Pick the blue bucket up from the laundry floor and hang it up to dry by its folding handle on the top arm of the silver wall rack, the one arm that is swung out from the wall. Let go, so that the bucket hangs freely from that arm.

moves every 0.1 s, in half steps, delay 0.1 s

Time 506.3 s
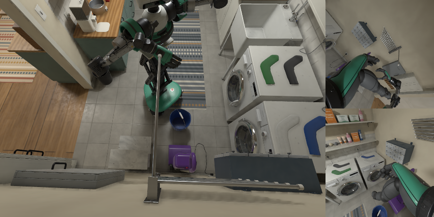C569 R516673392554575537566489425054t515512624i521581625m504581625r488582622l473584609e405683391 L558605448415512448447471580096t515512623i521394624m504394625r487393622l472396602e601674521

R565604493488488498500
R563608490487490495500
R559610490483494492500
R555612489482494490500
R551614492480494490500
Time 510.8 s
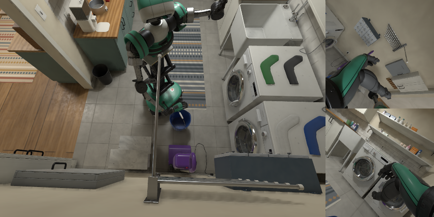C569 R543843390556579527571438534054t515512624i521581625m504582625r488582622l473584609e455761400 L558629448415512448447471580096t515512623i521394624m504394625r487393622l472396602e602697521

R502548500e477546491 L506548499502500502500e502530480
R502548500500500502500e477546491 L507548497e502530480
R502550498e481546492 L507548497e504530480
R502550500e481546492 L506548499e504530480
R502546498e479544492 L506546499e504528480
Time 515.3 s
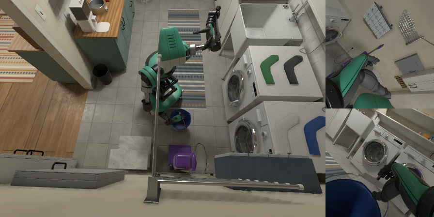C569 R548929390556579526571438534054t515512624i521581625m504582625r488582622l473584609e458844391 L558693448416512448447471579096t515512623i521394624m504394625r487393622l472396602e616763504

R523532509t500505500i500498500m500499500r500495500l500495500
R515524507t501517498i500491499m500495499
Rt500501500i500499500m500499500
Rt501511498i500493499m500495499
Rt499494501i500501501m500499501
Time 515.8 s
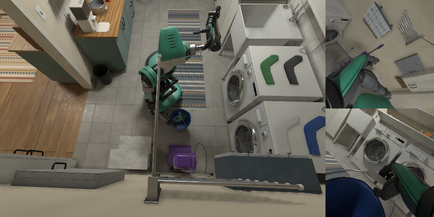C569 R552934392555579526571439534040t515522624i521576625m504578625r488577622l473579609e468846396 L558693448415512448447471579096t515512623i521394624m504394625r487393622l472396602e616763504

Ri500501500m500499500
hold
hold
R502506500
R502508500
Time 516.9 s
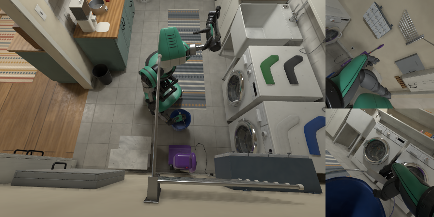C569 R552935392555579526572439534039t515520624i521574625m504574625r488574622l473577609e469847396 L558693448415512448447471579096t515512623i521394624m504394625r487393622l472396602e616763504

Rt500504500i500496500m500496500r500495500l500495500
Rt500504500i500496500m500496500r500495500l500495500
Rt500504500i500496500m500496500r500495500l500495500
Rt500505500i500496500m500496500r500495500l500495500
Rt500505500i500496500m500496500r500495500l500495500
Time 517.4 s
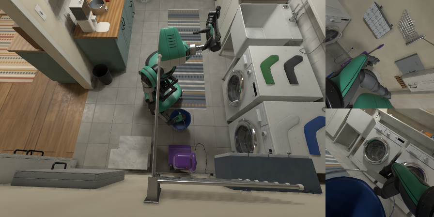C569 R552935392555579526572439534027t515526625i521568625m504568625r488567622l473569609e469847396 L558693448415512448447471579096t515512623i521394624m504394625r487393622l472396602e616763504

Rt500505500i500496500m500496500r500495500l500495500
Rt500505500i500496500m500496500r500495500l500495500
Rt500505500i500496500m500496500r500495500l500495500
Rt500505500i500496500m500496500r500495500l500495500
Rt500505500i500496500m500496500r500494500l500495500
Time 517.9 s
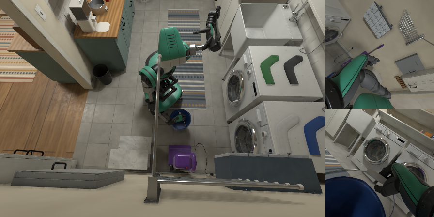C569 R552935392555579526572439534013t515534625i521562625m504562625r488559622l472561609e469847396 L558693448415512448447471579096t515512623i521394624m504394625r487393622l472396602e616763504

Rt500505500i500496500m500496500r500494500l500495500
Rt500505500i500496500m500496500r500495500l500495500
Rt500505500i500495500m500495500l500496500
Rt500504500i500495500m500495500
Ri500495500m500495500
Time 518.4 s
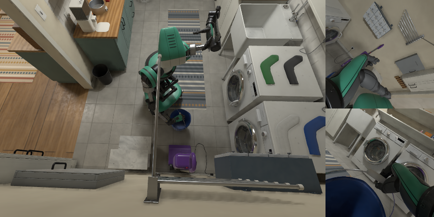C569 R552935392555579526572439534000t515541625i521556625m504555625r488551622l472554609e469847396 L558693448415512448447471579096t515512623i521394624m504394625r487393622l472396602e616763505

R502494498t500502499i500499500m500501500r500498500l500498500
R502478498t501508497i500496498m500501499
R502452498500504500500t501514495i499494497m500500499
R502426500500512500500t501516494m500498499
R500406502502520500500t502513495
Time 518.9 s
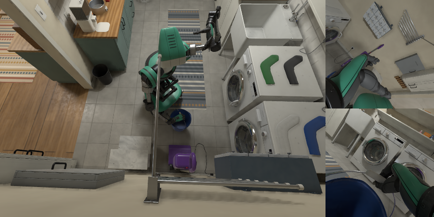C569 R552928391556579525572439532000t515543624i521553625m504553624r488550622l472552609e462845393 L558693448415512448447471579096t515512623i521394624m504394625r487393622l472396602e616763504

R499394504502528500500i500495498
R501386506500534498500t502510496i500493497
R502384509500536498500
R503388507500534498500i499494498
R503410505500526500500
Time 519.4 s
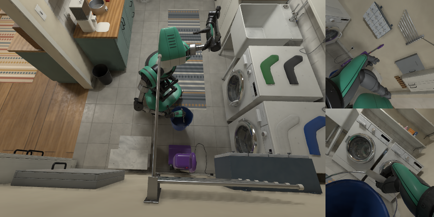C569 R552901392560579509579439511000t515544623i521553624m504553624r488549622l472552609e436836391 L558693448415512448447471580096t515512623i521394624m504394625r487393622l472396602e616763505

R503438505500518500500
R504470503i500494498
hold
hold
hold
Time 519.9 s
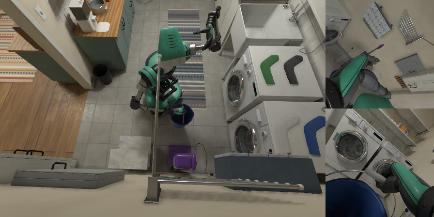C569 R552890392561579502579439502000t515544623i521554625m504553624r488549622l472552609e428834394 L558693448415512448447471579096t515512623i521394624m504394625r487393622l472396602e616763505

hold
hold
R504500501
R506500501
hold
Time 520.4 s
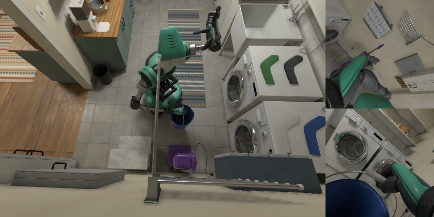C569 R552890392561579502579439502000t515544623i521554625m504553624r488549622l472552609e429834394 L558693448415512448447471579096t515512623i521394624m504394625r487393622l472396602e616763504

hold
hold
R502498498 L504500501
R502492498e488488508 L502494502e491472492
R502482498500502500500e488478510 L501486504e489464496
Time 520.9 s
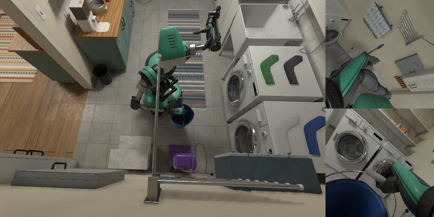C569 R552890392561579502579439502000t515544623i521554625m504553624r488549622l472552609e429834394 L558693448415512448447471579096t515512623i521394624m504394625r487393622l472396602e616763504

R502472498e490468510 L501476506e488456500
R502468500498500500500e490460508 L501472506498500498500e487452502
R502462500e492452509 L502466502e485444503
R502456500e490446508 L504458503e483438505
R502448498e489442506 L504452503e481432502
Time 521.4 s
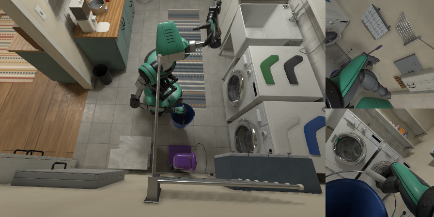C569 R552881392562579501579438502000t515544623i521554625m504553624r488549622l472552609e429827395 L557685449416512448447472580096t515512623i521394624m504394625r487393622l472396602e614755507

R502448498e489442506 L504452501e482434500
R502452500t502510497e491442506 L504456499e484436501
R502456500i499493498e490444508 L504458499e484438501
R502458500e490446508 L506460501e484440501
R502458500e490448508 L506460501e484440501
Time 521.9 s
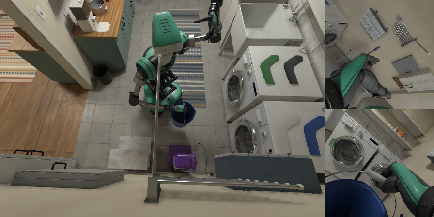C569 R553868391562579501579438502000t515543624i521554625m504553624r488549622l472552609e429813396 L557672450416512448447472580096t515512623i521394624m504394625r487393622l472396602e611743511

R502460498e490448510 L506462499e485442501
R502458498e490446508 L504462499e485442501
R502458500e488446508 L504460499e486440499
R502458500e488448508 L506460501e486442499
R502456500e488448508 L506458501e486440497
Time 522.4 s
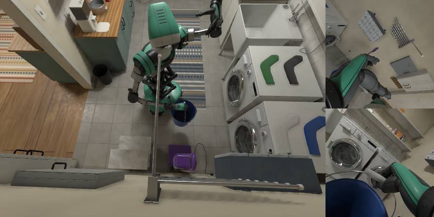C569 R553857392562579501579438502000t515543624i520554625m504552624r488549622l472552609e430801397 L557661449416512448447472580096t515512623i521394624m504394625r487393622l472396602e608732514

R502458500e488448508 L506460499e486440497
R502460500e488448508 L504462499e486442497
R502458498e487448505 L506462499e486442497
R502458498e487448505 L506460499e487440495
R502460500e487450505 L506462499e487442495
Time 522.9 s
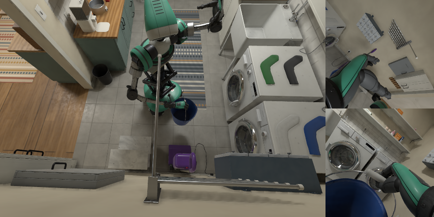C569 R553845391562579501579438503000t515543624i520554625m504552624r488549622l472552609e431789398 L557649449416512448447472580096t515512623i521394624m504394625r487393622l472396602e606721516

R502460500e486450507 L504462499e489442496
R502458500e485448505 L506460499e487440493
R502458500e485448505 L506460499e489440494
R502462500e485450505 L506462499e489444494
R502462500e486452507 L506464499e489444494
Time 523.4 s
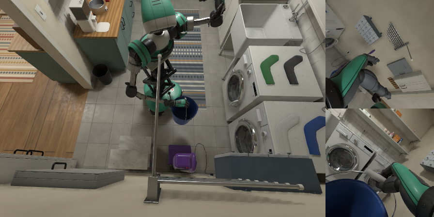C569 R552835392562579501579438503000t515543624i520554625m504552624r488549622l472552609e432777399 L557639449416512448447472580096t515512623i521394624m504394625r487393622l472396602e604710518

R502460500e485450505 L506462499e489442494
R500460498e485450505 L506462499500500502500e489442494
R502460498e485450505 L506462499e491442492
R502456500502500502500e485448505 L506458499e490440490
R502456500e485448505 L506458499e489438492
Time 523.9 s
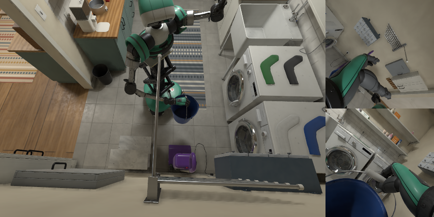C569 R552824392562579501579438502000t515543624i520554625m504552624r488549622l472552609e432766400 L557628449415512448447471580096t515512623i521394624m504394625r487393622l472396602e602699520

R502458500e485448503 L506460499502500500500e491438492
R502460500e485450503 L506462499e491440492
R502456500e483448503 L506460499e492440490
R502458500e483448503 L509460498e492442490
R502460500e485450503 L508460500e494442491
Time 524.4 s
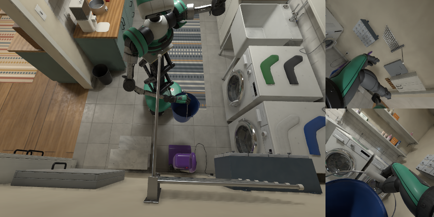C569 R552813392561579501579439502000t515543624i520554625m504552624r488549622l472552609e433754401 L558617448415512448447471580096t515512623i521394624m504394625r487393622l472396602e601688521

R502462500e485452505 L506462499e494444491
R502464498e485452505 L506466499e496446491
R502470498e487456505 L506472499e497452493
R504480501e485466503 L506480499e498460491
R504488501e483478503 L506488501e496470489
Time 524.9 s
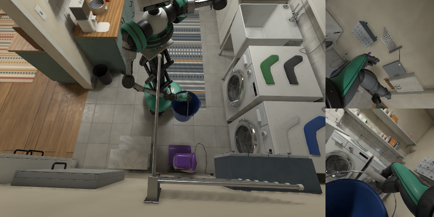C569 R552804392561579501579439502000t515543624i520554625m504552624r488549622l472552609e434743402 L558607448415512448447471580096t515512623i521394624m504394625r487393622l472396602e601677522

R504494501e482488500
R502496498e480492500
Re480496500 L506500499
hold
hold
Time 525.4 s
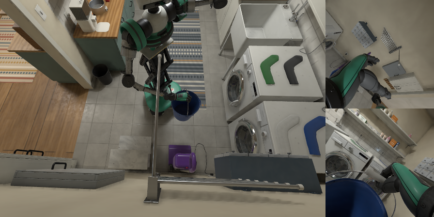C569 R552803392561579501579439502000t515543624i520554625m504552624r488549622l472552609e434740402 L558606448415512448447471580096t515512623i521394624m504394625r487393622l472396602e601675522

R501488494
R500474488
R500460482
R498454477502500500500
R499446475
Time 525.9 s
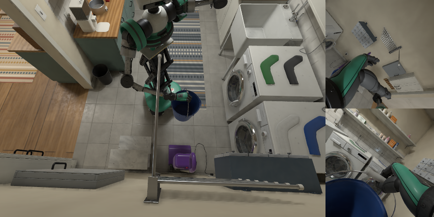C569 R552797389561579501579439502000t515543624i520554625m504552624r488549622l472552609e433738400 L558606448415512448447471580096t515512623i521394624m504394625r487393622l472396602e601675522

R499442473
R498430469
R497420465
R497406463500502500500
R496398460500504500500
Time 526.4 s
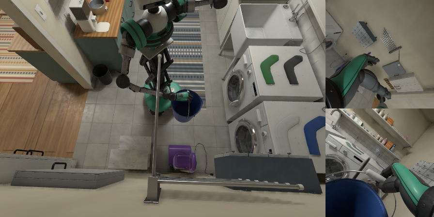C569 R550779381561579502579439502000t515543624i520554625m504552624r488549622l472552609e429726391 L558606448415512448447471580096t515512623i521394624m504394625r487393622l472396602e601675522

R495394462500506500500
R495392462500508502500
R495392466500510500500
R494390468500512500500
R493390472502514500500
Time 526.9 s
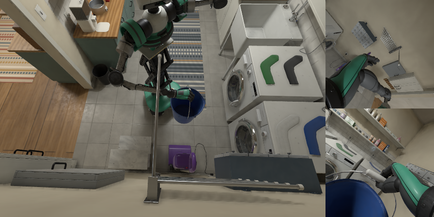C569 R548753372561579497579438496000t515543624i520554625m504552624r488549622l472552609e424707384 L558606448415512448447471580096t515512623i521394624m504394625r487393622l472396602e601675522

R493388474500516500500
R493388476500518500500
R494388478500520500500
R494390480500522500500
R493394482500522502500
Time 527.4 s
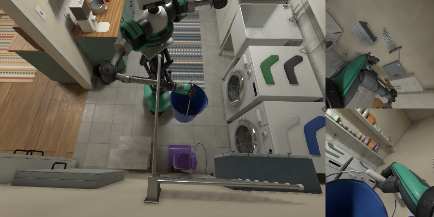C569 R545724365561578487577438483000t515543624i520554625m504552624r488549622l472552609e420687383 L558606448415512448447471580096t515512623i521394624m504394625r487393622l472396602e601675522

R493392484500522502500
R491392486498522502500
R488392487498524500500
R488392487500524500500
R486390491500526500500
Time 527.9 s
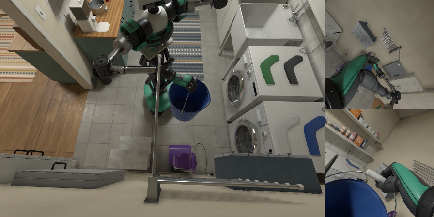C569 R541695360557578474571437468000t515543624i520554625m504552624r488549622l472552609e416677385 L558606448415512448447471580096t515512623i521394624m504394625r487393622l472396602e601675522

R481392492500526502500
R476394497498528502500
R472394498498530500500t502510497i500492497
R469396504500532500500e480478516
R464398507500532500500e480474518
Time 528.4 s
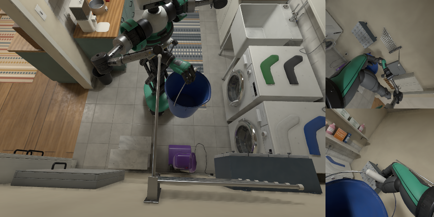C569 R534668358549578461561437452000t515543624i521553625m504552624r488549622l472552609e417669386 L558606448415512448447471580096t515512623i521394624m504394625r487393622l472396602e601675522

R458402514498534502500e480474518
R454406517498536502500e482476517
R449410520500536500500e482476519
R444414523500536500500
R441420529500538500500
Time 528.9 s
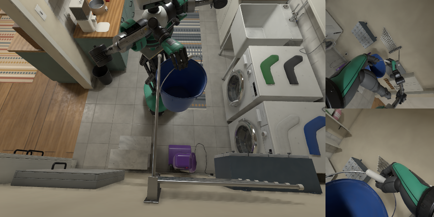C569 R520644361536577447543436436000t515543624i521553625m504552624r488549622l472552609e419658389 L558606448415512448447471580096t515512623i521394624m504394625r487393622l472396602e601675522

R439422530500540500500
R437426530500540502500
R438428524500540502500
R449436512498538502500e485476523
R460444496498534500500e485482522
